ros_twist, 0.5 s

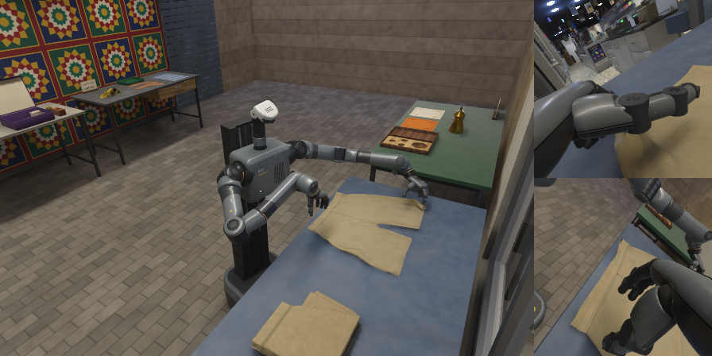R 375 53 133, 0 1 -100, -24 97 1, 63, tips 17 7 124, 27 86 125, 6 86 124, -16 86 121. L 610 604 30, 26 -25 -93, -96 -1 -27, 25, tips 108 -20 79, 26 -78 125, 6 -44 75, -13 -40 67. Base. Camera 1268 -963 1071, -67 55 -49, 65 76 -5

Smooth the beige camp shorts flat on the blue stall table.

right_twist: {linear: {x: 0.000, y: 0.000, z: 0.000}, angular: {x: 0.00, y: 0.00, z: 0.00}}
right_gripper: {position: 0.062}
right_thumb: {thumb_x: 0.000, thumb_y: 0.000, thumb_z: 0.000}
right_index: {index_x: 0.000, index_y: 0.000, index_z: 0.000}
right_middle: {middle_x: 0.000, middle_y: 0.000, middle_z: 0.000}
right_ring: {ring_x: 0.000, ring_y: 0.000, ring_z: 0.000}
left_twist: {linear: {x: -0.024, y: 0.002, z: -0.034}, angular: {x: 0.00, y: 0.00, z: 0.00}}
left_gripper: {position: 0.025}
left_thumb: {thumb_x: 0.000, thumb_y: 0.000, thumb_z: 0.000}
left_index: {index_x: 0.000, index_y: 0.000, index_z: 0.000}
left_middle: {middle_x: 0.000, middle_y: 0.000, middle_z: 0.000}
left_ring: {ring_x: 0.000, ring_y: 0.000, ring_z: 0.000}
cmd_vel: {linear: {x: 0.000, y: 0.000}, angular: {z: 0.000}}
